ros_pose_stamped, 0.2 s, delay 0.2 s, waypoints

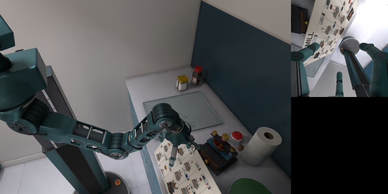R 315 465 326, -1 -7 -100, -17 -98 7, 118, tips 0 -68 153, 58 33 153, -58 34 153. Base. Camera 623 217 991, -67 29 -68, 43 90 -4
pose: {position: {x: 0.3147, y: 0.4645, z: 0.3257}, orientation: {x: 0.996, y: -0.087, z: -0.001, w: 0.035}}
gripper: {position: 0.1177}
thumb: {thumb_x: 0.0000, thumb_y: -0.0677, thumb_z: 0.1526}
index: {index_x: 0.0577, index_y: 0.0333, index_z: 0.1526}
middle: {middle_x: -0.0581, middle_y: 0.0335, middle_z: 0.1528}
base: {forward: 0.0000, left: 0.0000, turn_left: 0.000}

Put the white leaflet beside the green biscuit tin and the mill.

finished: true
